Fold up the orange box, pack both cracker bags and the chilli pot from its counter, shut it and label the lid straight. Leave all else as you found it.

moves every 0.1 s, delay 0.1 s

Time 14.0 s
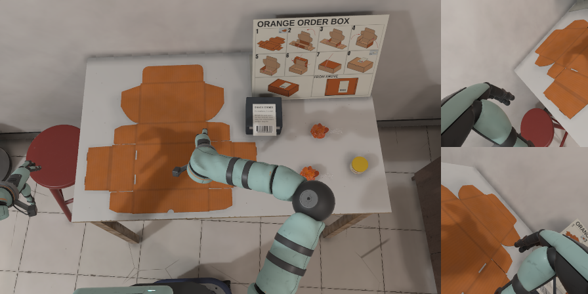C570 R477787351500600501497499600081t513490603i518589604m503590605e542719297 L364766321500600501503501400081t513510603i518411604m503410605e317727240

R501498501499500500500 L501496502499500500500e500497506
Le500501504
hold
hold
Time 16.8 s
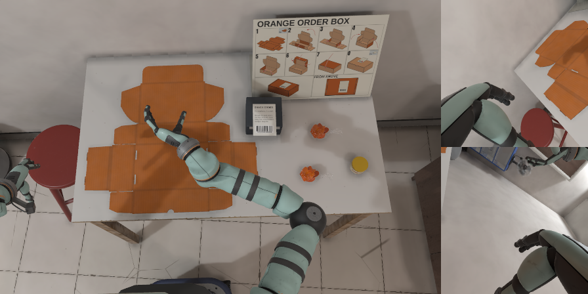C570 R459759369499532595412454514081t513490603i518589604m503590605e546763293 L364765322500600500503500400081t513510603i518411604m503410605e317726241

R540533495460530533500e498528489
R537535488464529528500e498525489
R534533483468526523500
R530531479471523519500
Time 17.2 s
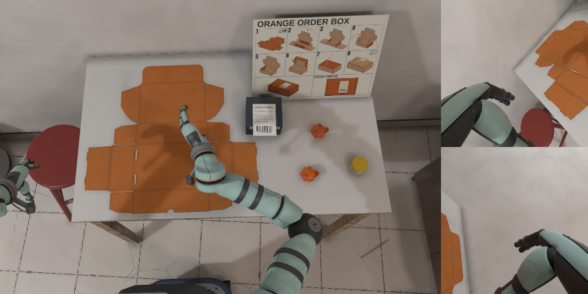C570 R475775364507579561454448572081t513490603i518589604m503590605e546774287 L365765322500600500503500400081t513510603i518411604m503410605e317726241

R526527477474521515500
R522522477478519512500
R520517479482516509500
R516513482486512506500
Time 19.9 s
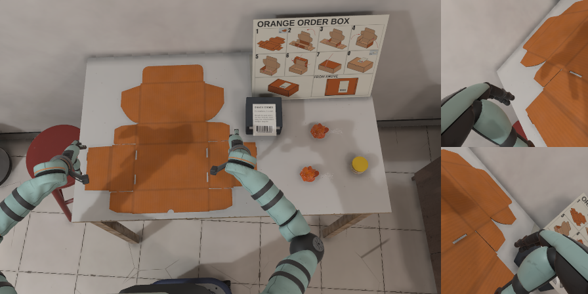C570 R502814362500600503497497600081t513490603i518589604m503590605e548784279 L383808353501600499503499400081t513510603i518411604m503410605e337767274

R512520511497500500500 L518538527
R508511506 L511524516
R503502501 L504507505501500501500
hold
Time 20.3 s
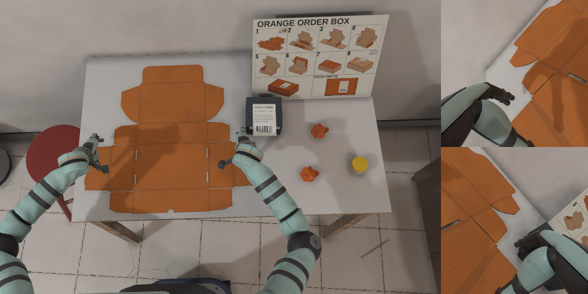C570 R506822366500600499497501600081t513490603i518589604m503590605e546785279 L389822363500600499503499400081t513510603i518411604m503410605e346773279

hold
hold
hold
L500498499
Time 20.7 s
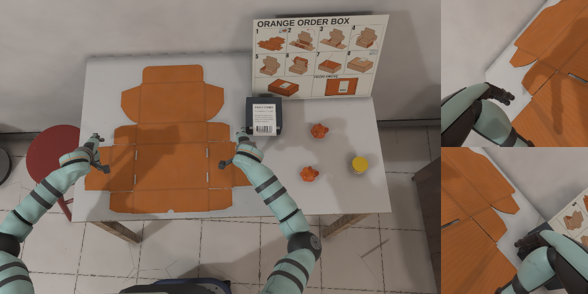C570 R506822365500600499497501600081t513490603i518589604m503590605e546785279 L389821362500600499503499400081t513510603i518411604m503410605e346773279

L500497499
R499498499
hold
hold
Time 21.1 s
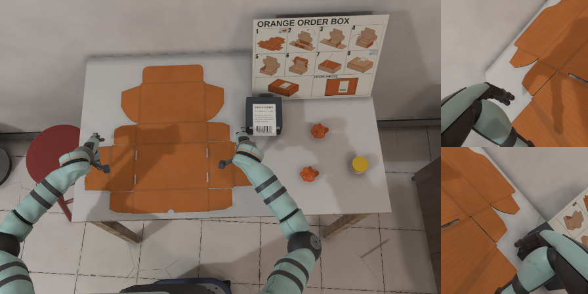C570 R506822366500600499497501600081t513490603i518589604m503590605e546785279 L389821362500600499503499400081t513510603i518411604m503410605e346773279

hold
R500506499 L500506499
R500513499 L500514499
R500516499 L500517499
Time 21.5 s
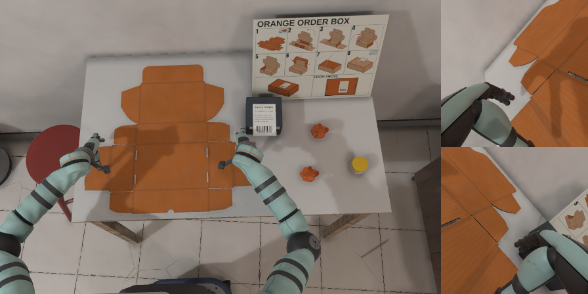C570 R506825366500600499497501600081t513490603i518589604m503590605e546786279 L389824363500600499503499400081t513510603i518411604m503410605e346775278

R500515498 L500516498
R500508487 L500509488
R501501476 L500502477
R501499471 L501499471
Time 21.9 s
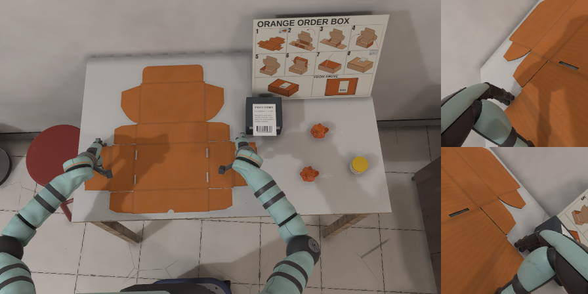C570 R506829361500600499498501600081t513490603i518589604m503590605e548788275 L389829358499600500503500400081t513510603i518411604m503410605e345777275

R501499471 L501499470
R501499472 L501499471
R500497474 L501499474
R499488482500500500500 L501499484
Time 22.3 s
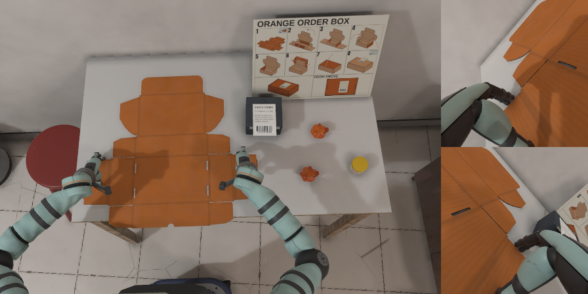C570 R506829349500600500497500600081t513490603i518589604m503590605e553791267 L389829346500600500503500400081t513510603i518411604m503410605e339779268

R497478489502499501500t500502501i500497501m500496500
R493479484504498503500t500508501i500492501m500491500
R490485475506497505500t500511501i500489501m500488500 Lm500501500
R487489470508497506500t500512500i500488500m500488500
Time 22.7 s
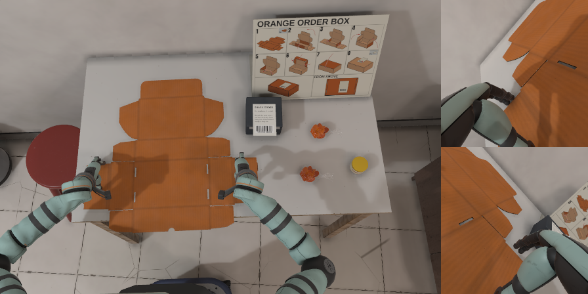C570 R503821341496600506495494600073t513496605i518581606m503582605e557791261 L389829345500600499503499400081t513511603i518411604m503410605e338779267

R486491470509497507500t500512500i500489500m500488500
R486493470509496507500t500512500i500489500m500488500 L500499499
R486494470509496507500t500514500i500488500m500488500
R485494470510496507500t500513500i500488500m500488500
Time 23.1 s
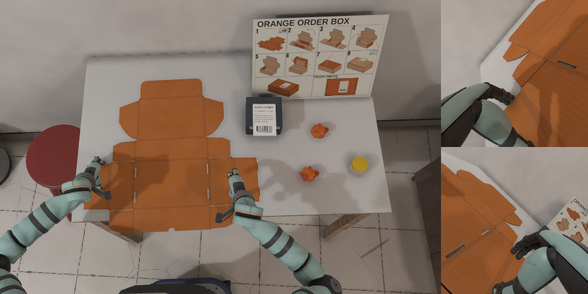C570 R497818329485597519491479597044t513511605i518568605m503567605e560795248 L389829345500600499503499400081t513511603i518410604m503410605e338779267

R484495470511496507500t500511500i500489500m500489500 Li500501500
R483497471511496508500t501511498i500492499m500496499 Lm500501501
R483498471511495508500t500499500i500498500m500499500
R482499471511495508500t500499500i500499500m500499500
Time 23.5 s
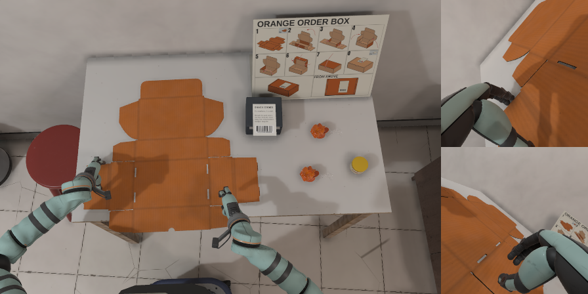C570 R488817315471589535488460591024t513521604i518557605m504559605e559799232 L389829345500600499503499400081t513511603i518411604m503410606e338779267

R482501472511495509500t500510498i500492498m500495499 Lm500502500
R481503473512495509500t500501500i500499500m500498500e489506460
R480504474513495509500t500506499i500496499m500498500e484506458
R480506475513495509500t500496501i500504501m500501501e477507456
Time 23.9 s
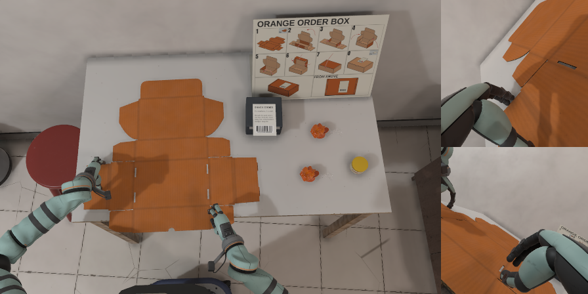C570 R479818304457576548488442581017t513525604i518553605m504556605e554802213 L389829345500600499503499400081t513511603i518411604m503411605e339779267

R480508476514495510500e468508455
R479511477514494510500
R478513479514494510500
R477515481514494510500 Li500501500
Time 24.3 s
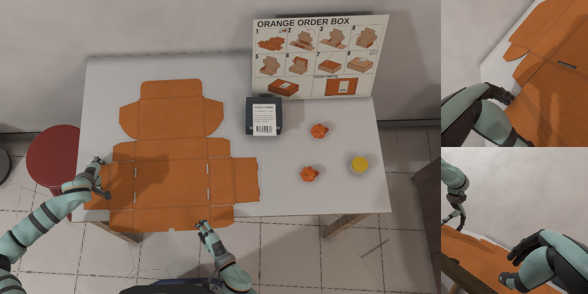C570 R471822296444560557491427568021t513523604i518556605m504557605e535806194 L389829344500600499503499400081t513511603i518411604m503411605e339779267

R478517483514494510500 Lt500499500i500502500m500501500
R480517488513494510500 Li500503500
R483515494511495508500 Li500504501
R490509502507497505500 Li500505501
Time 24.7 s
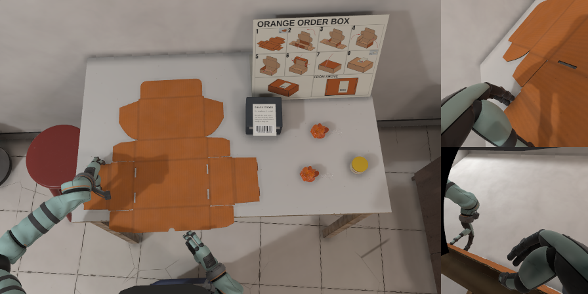C570 R461830291433540563497415552022t513523604i518556605m504557605e516808189 L389829344500600499503499400081t513510603i518413604m503411605e339779267

R496503508 Li500506502
R499499506 Li500507502
R501498502500500501500 Li500508502m500499500
Li500508502
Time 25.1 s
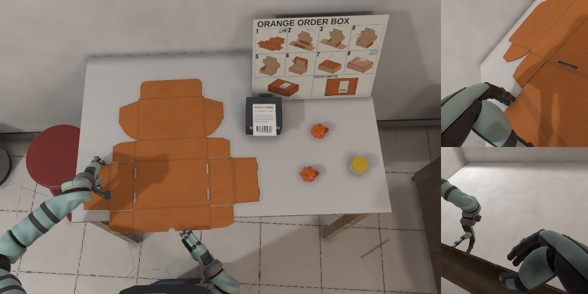C570 R460831293432537563499413550022t513522604i518556605m504557605e515810192 L389829345500600500503500400081t513510603i518417605m503411605e339779267

Li500508502
hold
Lt500501500i500507501
R500499499
Li499507501
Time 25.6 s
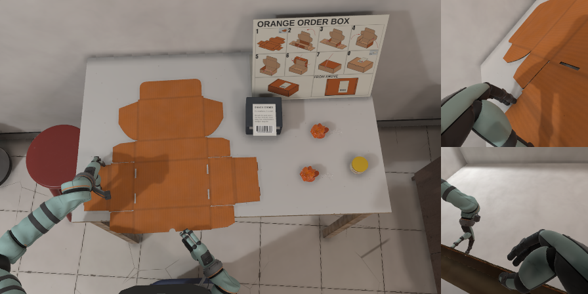C570 R460831293432537563499413550022t513522604i518556605m504557605e515810192 L389829345500600500503500400081t513511603i518421606m503410605e339779267

R501499504
R501498514500499500500
R502498521500498500500 Li500504501
R503499523500498500500 Li500503501
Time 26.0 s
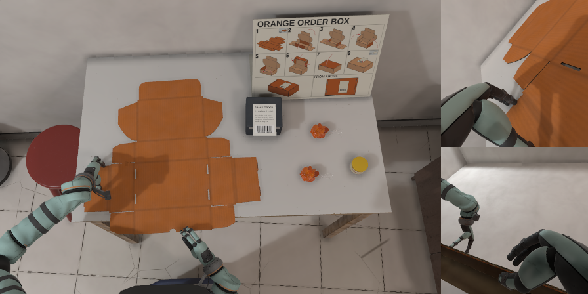C570 R460830298431537562498413550022t513522604i518556605m504557605e516812198 L389829345500600500503500400081t513511603i517423607m503410605e339779267

R502499519t500505500i500495500m500495500 Li500502500
R501498509 Li500499499
Ri500495500m500495500 Li500498499
R500498499t500504500i500495500m500494500 Li501497499
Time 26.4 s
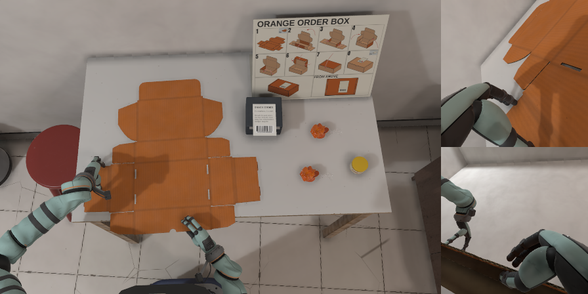C570 R461830304430537561498413550014t513526604i518553605m504553605e518814202 L389829345500600500503500400081t513511603i517422606m503410605e339779267

Rt500498500i500495500m500495500
Ri500495500m500494500
Ri500495500m500494500
Rt500499500i500495500m500494499
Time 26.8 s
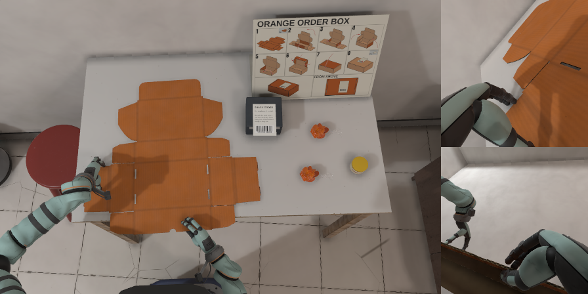C570 R461830304430537561498413550010t513525604i518547605m503547606e517814202 L389829344500600500503500400081t513511603i518420606m503410605e339779267

Rt500504499i500497499m500498498 Li500500501
Rt501516496i499492496m500495497
Rt503526490i499486493m501491495 Li500501500
Rt504530486i499484491m501487493
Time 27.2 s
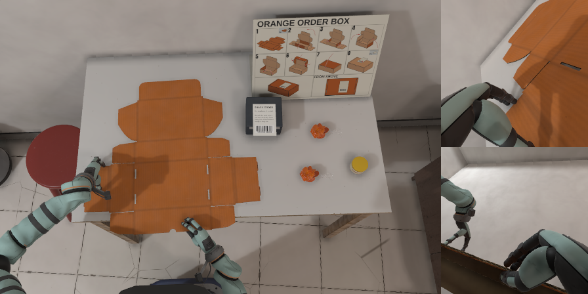C570 R461830304430537561498413550003t513529604i517541604m503547606e517814202 L389829344500600500503500400081t513511603i517421607m503410605e339779267

Ri500485491m501485492 Li500499499
R501499500i501484491m500485492 Li500501500
R501498500 Li500501501
hold
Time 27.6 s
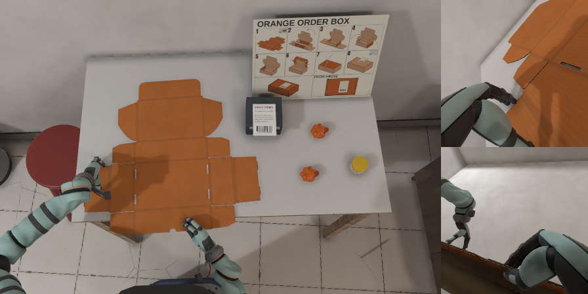C570 R461830304430536562498413549000t511531603i517540603m502547606e517814202 L389829344500600500503500400081t513511603i518421606m503410605e339779267

R501500500 Li500502501
R501500500 L500500500499500500500i499500500
R501499500 Li500498499
hold
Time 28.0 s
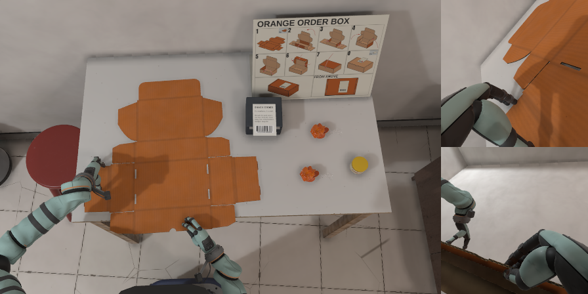C570 R461829304430536562498413549000t511531603i517539603m502547606e517814203 L389829345500600500503500400081t513511603i517421607m503410605e339778267

R501496501493500499500 L500495501t500495501i500501500m500505500
R501489504482500498500 L500483505499499499500t500489501i500506499m500511500
R500484506474500498500 L499476511498495495500t500486501i500509499m500512500
R500483507471500499500 L497480516496488489500t500487500m500512500
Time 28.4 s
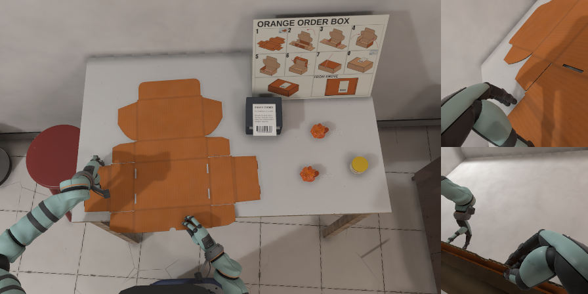C570 R460827305430547554496422563000t511530603i517539603m501546606e530812207 L389825346502600499504499400070t513504604i517425606m503417605e338776269

R501484509470501499500 L496486520495483484500t500488500m500512500e504493510
R501487510469501498500t507527486i499486492m503484491 L495490521495481482500t500494500i500504500m500507500
R500489511468500497500 L494491521495480481500t500495500m500505500
R500490512469499497500 L494491521494480481500t500496500m500501500
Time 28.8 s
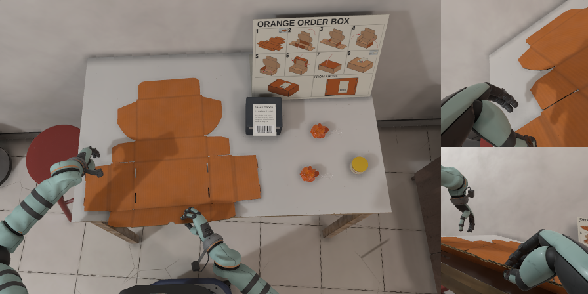C570 R461821309431566529497457590000t511530603i517539603m503546606e551805234 L388819355527596494528487405049t513492604i517431605m503430605e341774273

R500491513469499498500 L494491520494480482500t500487499i500508500m500504500
R499493514469500498500 L494491519495480482500t500499500i500501500m500501500
R499494515469500498500 L495491520495480481500i500499500m500502500
R499496516469499498500 L496492519495480481500
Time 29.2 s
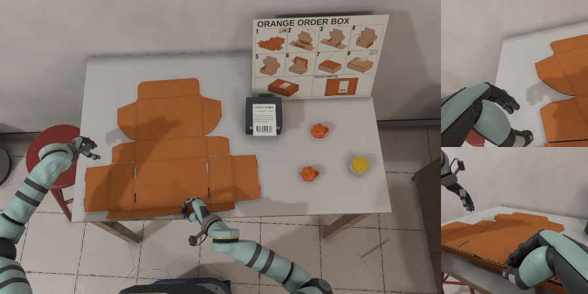C570 R460818314433574497496500600000t512530603i518539603m504546606e555795258 L386816365554584498548467419039t513485604i517435605m504432605e345774278

R499497516469499498500 L497494517495480482500
R499499516469499498500 L500496515495481482500
R499501515469500499500 L504498513494481481500
R499503515469500499500 L507500510494480481500
